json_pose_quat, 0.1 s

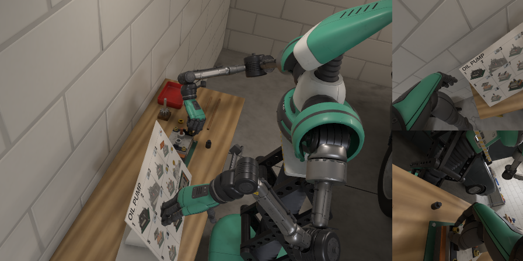R 402 -136 84, 19 23 -95, -76 65 0, 7, tips 21 31 125, 15 61 125, 7 44 72, -10 40 64, -21 39 58. L 372 465 342, 0 0 -100, -100 0 0, 96, tips 15 12 123, 21 -106 124, 4 -106 125, -13 -107 122, -28 -104 102. Base. Camera 390 1023 1132, 0 -74 -67, -99 -9 11
{"right": {"position": [0.402, -0.136, 0.084], "rotation": [0.138, -0.413, 0.898, 0.066], "gripper": 0.007, "thumb": [0.021, 0.031, 0.125], "index": [0.015, 0.061, 0.125], "middle": [0.007, 0.044, 0.072], "ring": [-0.010, 0.040, 0.064], "little": [-0.021, 0.039, 0.058]}, "left": {"position": [0.372, 0.465, 0.342], "rotation": [0.001, -0.707, 0.707, 0.000], "gripper": 0.096, "thumb": [0.015, 0.012, 0.123], "index": [0.021, -0.106, 0.124], "middle": [0.004, -0.106, 0.125], "ring": [-0.013, -0.107, 0.122], "little": [-0.028, -0.104, 0.102]}, "base": [0.000, 0.000, 0.000]}

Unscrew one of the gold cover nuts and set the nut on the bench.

{"right": {"position": [0.404, -0.134, 0.082], "rotation": [0.144, -0.321, 0.935, 0.052], "gripper": 0.010, "thumb": [0.013, 0.029, 0.124], "index": [0.015, 0.064, 0.126], "middle": [0.007, 0.044, 0.074], "ring": [-0.010, 0.040, 0.065], "little": [-0.021, 0.039, 0.059]}, "left": {"position": [0.373, 0.465, 0.342]}}
